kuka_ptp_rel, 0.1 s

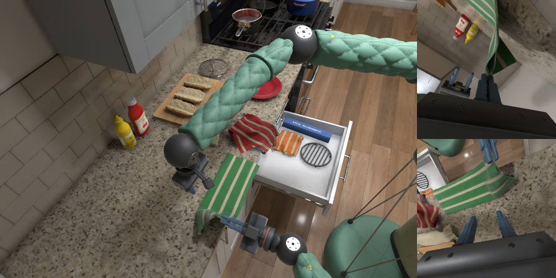R joints 102 6 -106 63 105 -91 -97, 926 89 629, -6 -13 -99, 49 86 -14, 44. L joints 52 54 -69 117 -25 -36 -66, 837 173 553, 92 -39 -1, 35 85 -40, 3. Torso joints 716. Base. Camera 796 518 1366, 11 -64 -76, -99 -7 -8

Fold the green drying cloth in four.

L: PTP_REL {A1 0.87, A2 -0.22, A3 -1.05, A4 0.42, A5 -0.46, A6 -0.99, A7 -2.88}
L: GRIP(0.0)
